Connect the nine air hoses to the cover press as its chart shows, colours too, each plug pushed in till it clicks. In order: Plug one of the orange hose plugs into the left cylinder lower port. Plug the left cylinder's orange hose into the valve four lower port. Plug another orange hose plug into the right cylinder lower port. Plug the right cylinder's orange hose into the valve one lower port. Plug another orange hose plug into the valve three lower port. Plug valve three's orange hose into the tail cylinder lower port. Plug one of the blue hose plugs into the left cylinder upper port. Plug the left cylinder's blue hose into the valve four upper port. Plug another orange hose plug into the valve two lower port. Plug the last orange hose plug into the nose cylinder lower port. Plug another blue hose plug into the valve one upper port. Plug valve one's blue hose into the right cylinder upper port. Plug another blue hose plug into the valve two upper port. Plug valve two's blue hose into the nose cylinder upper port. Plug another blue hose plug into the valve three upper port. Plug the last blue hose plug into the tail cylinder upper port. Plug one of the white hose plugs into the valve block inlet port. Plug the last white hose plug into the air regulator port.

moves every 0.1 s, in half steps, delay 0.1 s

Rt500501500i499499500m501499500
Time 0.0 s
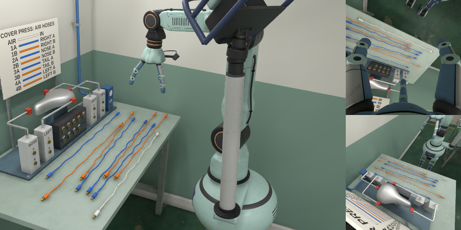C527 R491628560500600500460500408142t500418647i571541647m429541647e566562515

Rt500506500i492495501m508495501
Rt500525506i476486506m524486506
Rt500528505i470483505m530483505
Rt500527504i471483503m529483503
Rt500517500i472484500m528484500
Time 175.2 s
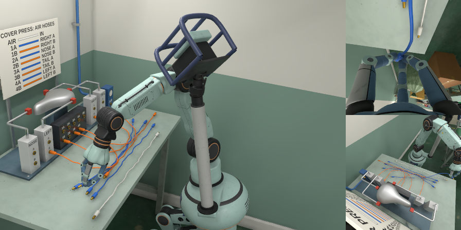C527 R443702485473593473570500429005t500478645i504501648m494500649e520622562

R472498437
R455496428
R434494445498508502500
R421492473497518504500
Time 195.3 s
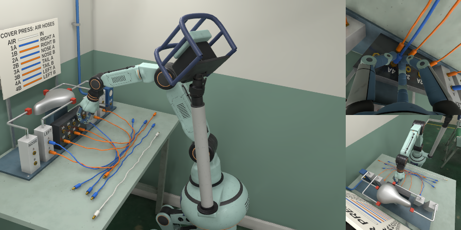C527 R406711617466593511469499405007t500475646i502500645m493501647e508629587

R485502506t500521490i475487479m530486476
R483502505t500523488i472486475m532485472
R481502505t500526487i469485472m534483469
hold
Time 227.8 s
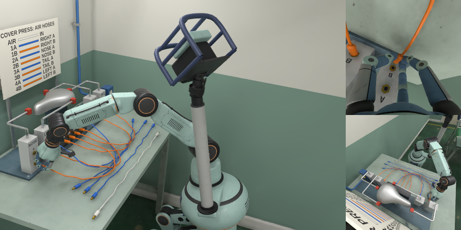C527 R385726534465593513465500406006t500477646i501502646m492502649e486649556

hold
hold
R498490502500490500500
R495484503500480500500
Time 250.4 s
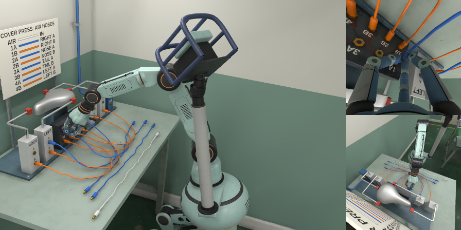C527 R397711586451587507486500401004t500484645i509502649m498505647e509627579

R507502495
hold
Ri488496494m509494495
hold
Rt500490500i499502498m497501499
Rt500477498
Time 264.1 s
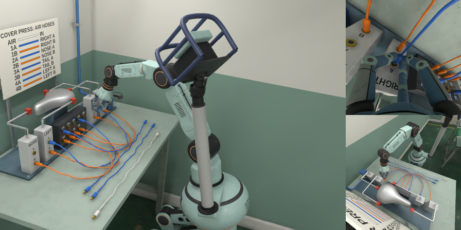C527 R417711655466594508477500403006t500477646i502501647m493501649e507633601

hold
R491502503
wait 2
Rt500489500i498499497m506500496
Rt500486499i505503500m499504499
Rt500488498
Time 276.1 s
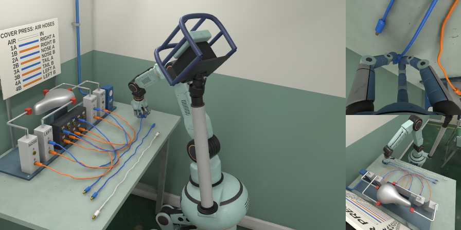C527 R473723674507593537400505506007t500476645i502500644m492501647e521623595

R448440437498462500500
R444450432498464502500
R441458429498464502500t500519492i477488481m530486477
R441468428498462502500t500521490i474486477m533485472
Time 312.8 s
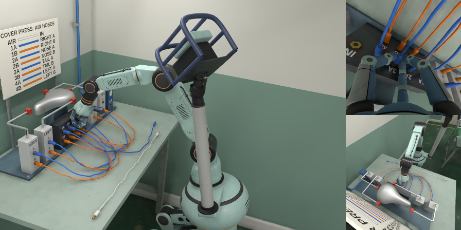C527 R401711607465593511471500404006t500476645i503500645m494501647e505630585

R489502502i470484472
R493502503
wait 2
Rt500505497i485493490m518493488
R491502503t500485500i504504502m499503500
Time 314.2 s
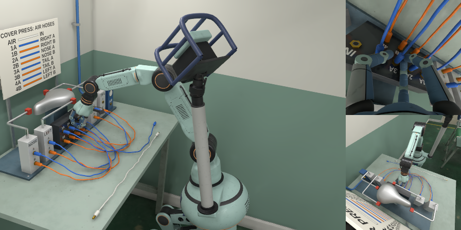C527 R400712607464593511472500404016t500468646i508504647m494504645e505630585

Rm491502505
Rm491501505
R498500498t500503501i496498500m504497500
R507500497500496502500
R517500495501492506500t500504501
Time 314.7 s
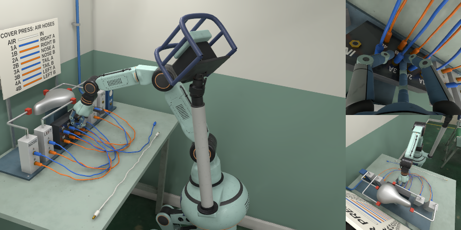C527 R400712607464593510472500404015t500470646i506504647m492504648e505630585

R525498494502488511500t500505500
R527498494504484513500t500506500i497499499
R521500497504484515500t500506500
R512500500502486512500t500506500
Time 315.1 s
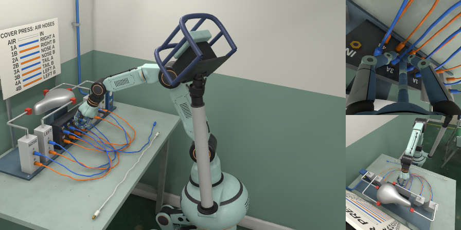C527 R405711606455589508482500402010t500476647i506503648m493503648e512626584

R506502501501492506500t500506500
R500502502500496502500t500506500
R500500500t500506500i494498499m506498499
R500500500t500506497i489495494m511495494
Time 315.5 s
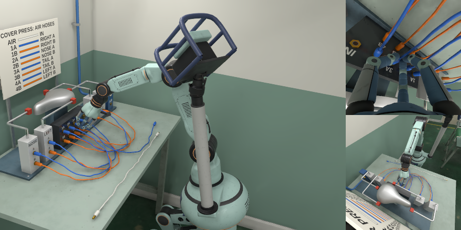C527 R406711606451587506488500401006t500482647i506503648m493503648e516624584

Rt500507497i488494494m512494494
Rt500507496i487494493m513494493
R496500501
R493500503m512495494
R487500506t500507497
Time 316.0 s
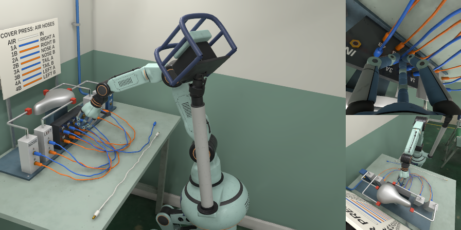C527 R406711606451587506488500401003t500483647i506501648m495502648e515624584

R481500507
R478500509
R476500508
R474500508
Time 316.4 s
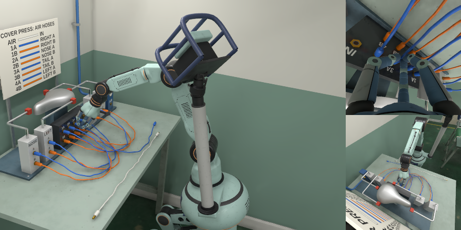C527 R405711607452587506487500401003t500484646i508502649m497503648e514625584

R472498508
hold
hold
hold
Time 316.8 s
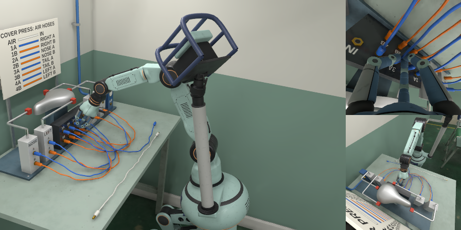C527 R404711608452587506487500401003t500485646i509502650m498504648e513626585

R494502499
R505502495
R505502497
R502502498
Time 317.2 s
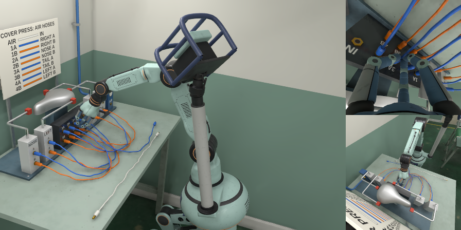C527 R405711607451587506487500401003t500484646i508502649m497503648e514625584

hold
hold
Rt500479500i500503498m497501499
Rt500479497
Rt500482496i500503498
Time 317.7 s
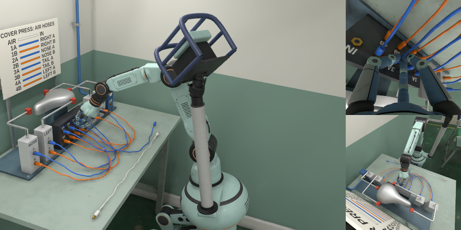C527 R405711607451587506488500401004t500482646i507501649m496503648e515624584

Rt500489499m499501499
Rt500499502
Rt500502503i499500499
Rt500504502
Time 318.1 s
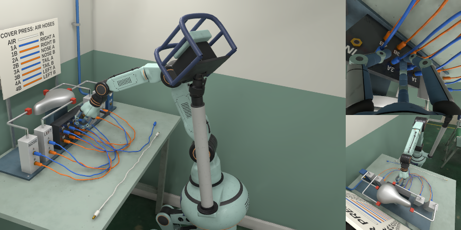C527 R405711607451587506488500401021t500462644i508504647m493504647e515625584

Rt500503501
hold
hold
hold
R505490497
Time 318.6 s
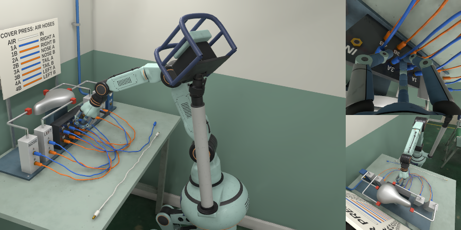C527 R405711607451587506488500401018t500466646i508504647m493504647e515625584

R511482494
R527474498500504500500
R541474509500508500500
R555474523500518498500
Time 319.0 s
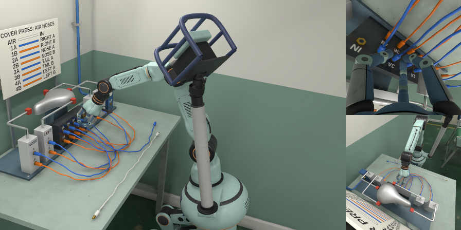C527 R409707607451587507486500401018t500466646i508504647m493504647e518623583

R565480535501530496500
R568488542501536496500
R566492543501536496500
R565496547501536496500
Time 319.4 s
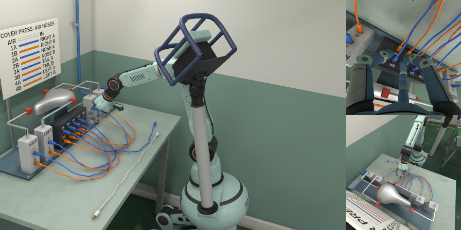C527 R423703615455588517464500407018t500466646i508504647m493504647e529618581

R565498549501536496500
R565502549499536496500
R565504551499536496500
R564506553499536494500
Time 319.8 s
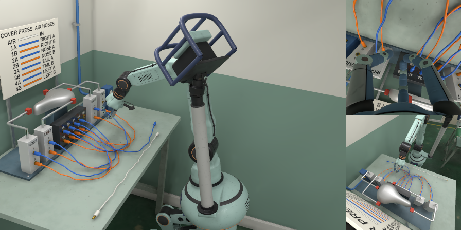C527 R438703626463589528441501420018t500466646i508504647m493504647e536616579

R563506551499536494500
R561508550501536496500
R560510552501536496500
R562512553499536496500
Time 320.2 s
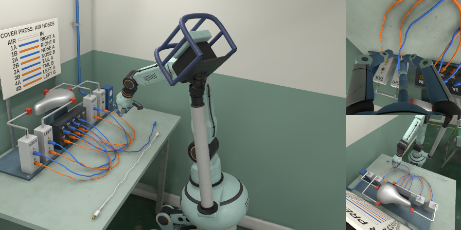C527 R451705638474590536421502438018t500466646i508504647m493504647e539615578

R560514552498536498500
R559516550498534498500
R560520552499536496500
R558522552499536496500
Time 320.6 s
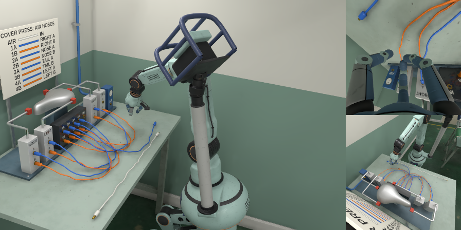C527 R465708650486591539408503461018t500466646i508504647m493504647e538616578

R559524550498536498500
R559526550498536498500
R557528550496536497500
R555534549496536497500
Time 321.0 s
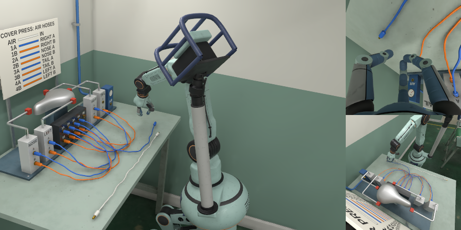C527 R478714661499592539401504488018t500466646i508504647m493504647e535617581

R553538547498534498500
R544536538500528498500
R536532530500520498500
R523524518500510500500
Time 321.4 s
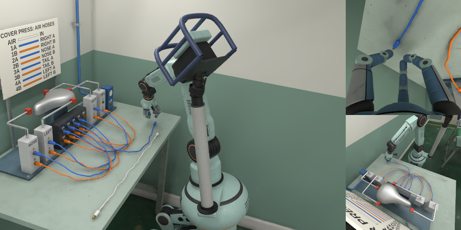C527 R489721671509593537401505511018t500466646i508504647m493504647e530619587

R514516510500504500500
R507508505
hold
hold
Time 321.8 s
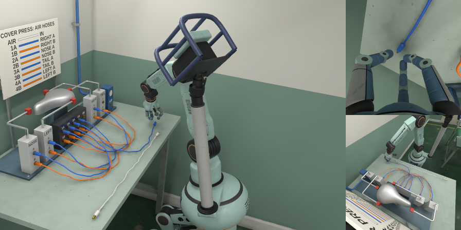C527 R492724673510593536401505514018t500466646i508504647m493504647e528620590

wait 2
R499516504
R499534508
R501544508498500500500
R501546504
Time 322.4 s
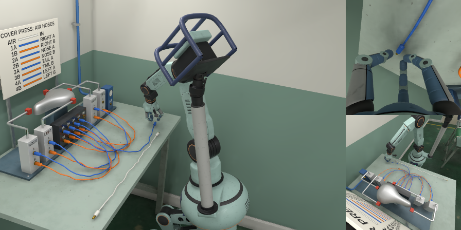C527 R492728674510593537401505514018t500466646i508504647m493504647e527621592

R500536502
R500522500
R500512498
Ri502501502
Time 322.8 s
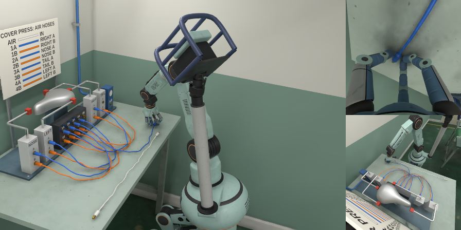C527 R492735674510593536401505514017t500466646i506503645m492504647e524623596

Ri505502504
Ri508504505
Ri511505507
Ri514506507
Ri517507508
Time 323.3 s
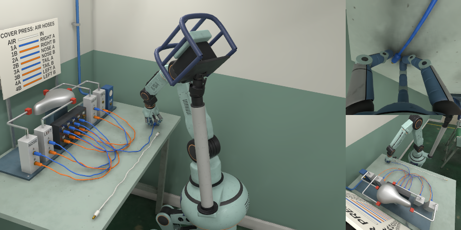C527 R492735674510593536401505514017t500466646i504503645m491504648e524623596

Ri520509508
Rt500505500i499499501m506497499
hold
Rt500505500
Rt500505500
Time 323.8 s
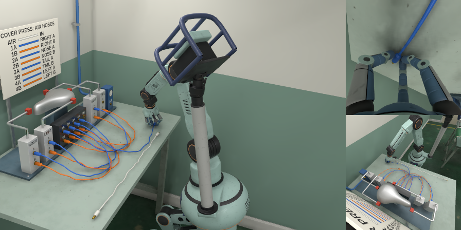C527 R492736674510593536401505514012t500470646i503501646m491503649e524623596

Rt500505500m505499498
Rt500501500
Rt500509496i488494492m518492489
Rt500519491i477487481m530485477
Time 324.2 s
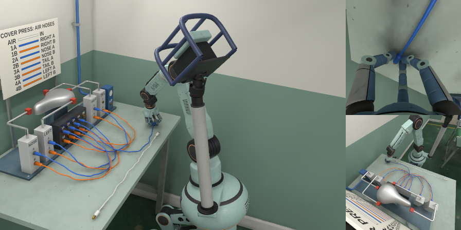C527 R492736674510593536401505514010t500473647i503501646m491503649e524623596

Rt500526486i470483471m537481466
Rm536482467
R502504500t500524488
hold
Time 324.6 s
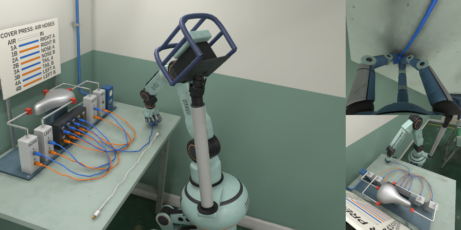C527 R492736674510593536401505514006t500476645i502500645m492501647e524623596

hold
R502490500
R502476500500498500500
R494464501500490500500t500521490i473485475m534484471
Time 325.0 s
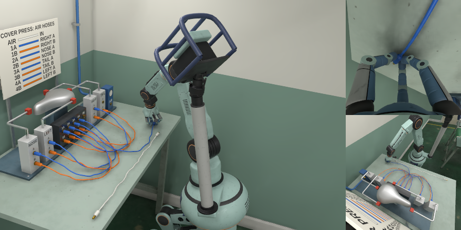C527 R492734674510593536401505514006t500476645i502500645m493501647e524623595

R486456502500480500500t500516494i479488483m528487479
R479446505500470500500
R473440506500464502500t500516493
R465440504498462502500
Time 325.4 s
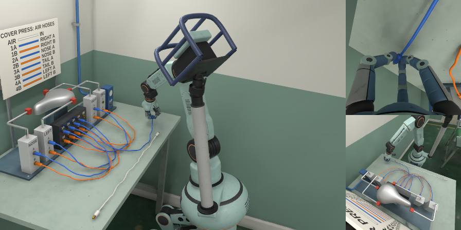C527 R488724675503593537400505496007t500475646i502500645m492501647e528620591

R459442503498462502500
R455446505500462502500
R451450504500462502500
R445456503500462502500
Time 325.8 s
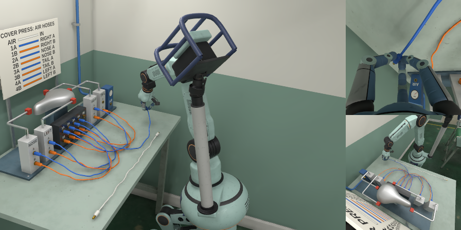C527 R479711676491593536405504468007t500475646i502500645m492501647e530619588

R441460502498460502500
R439466500498460502500
R435474502500462502500
R433482501500462502500
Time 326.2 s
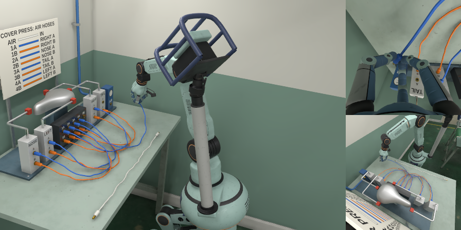C527 R465703676481593530419502441007t500475646i502500645m492501647e529620590

R433488501498462502500
R431496503498462502500
R431504503500462502500t500518492i477488481m530487477
R431514503500462502500t500517492i478489482m529487478
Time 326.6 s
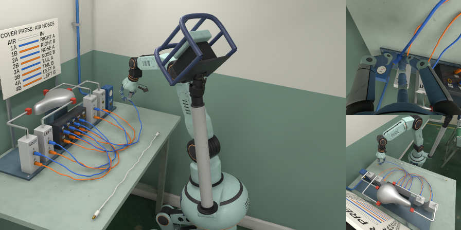C527 R449701676472594522439501421007t500475646i502500645m492501647e523623596

R435522503498464502500t500520491i475487479m531486475
R440530504498464502500t500518492i477488481m530486477
R449534504500468502500t500519491i475487479m531486475
R461534504500480502500t500518492i477488481m530486477
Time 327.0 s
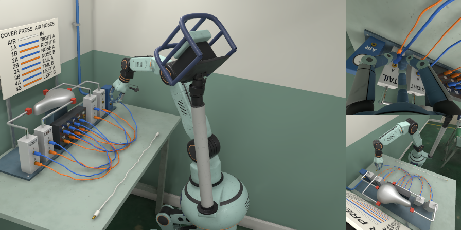C527 R435706676467594513463500407007t500476645i502500645m493501647e515630604

R471534505t500517493i478489483m528487479
R481526503500498500500
R490514500
R496504501
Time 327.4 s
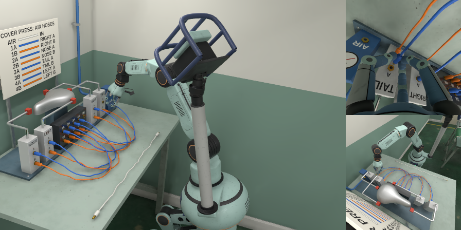C527 R430713676466594510470499405007t500476646i502500645m492501648e510635609

hold
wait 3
R498494502
R493486505502498500500
R489490506
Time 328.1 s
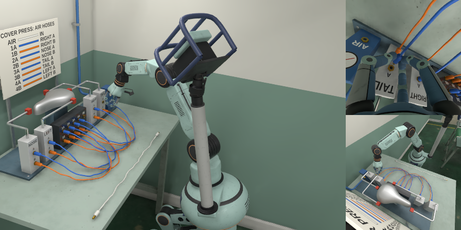C527 R429712677466593510469500405007t500476646i502500645m492501648e510635609

R487498504
R487500504
R489500502
R489500502
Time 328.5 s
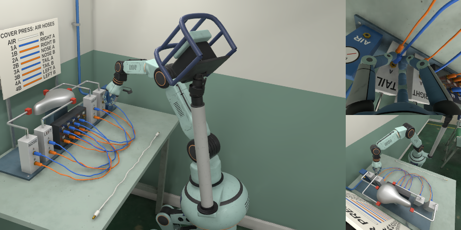C527 R426711678466593511470500405007t500476646i502500645m492501648e508637610

R489500504
R489502504
R485502506t500519491i475487479m531486475
R481502505500500502500t500522489i472485475m533484472
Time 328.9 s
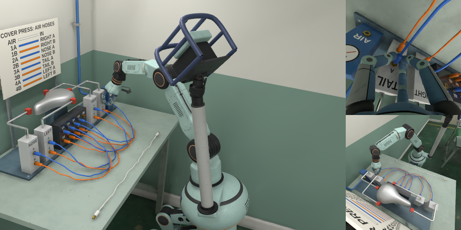C527 R425711678466593511470500405007t500476646i503500645m493501647e507638611

R483504505t500525487i470484471m535483468
hold
hold
R491504503t500524488
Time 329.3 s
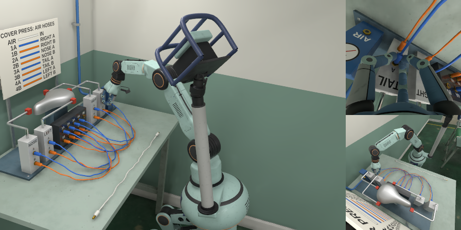C527 R424711679466593511470500405006t500476645i504500645m495501647e506640612

R494502501
hold
hold
Rt500488500i503504501m500502499
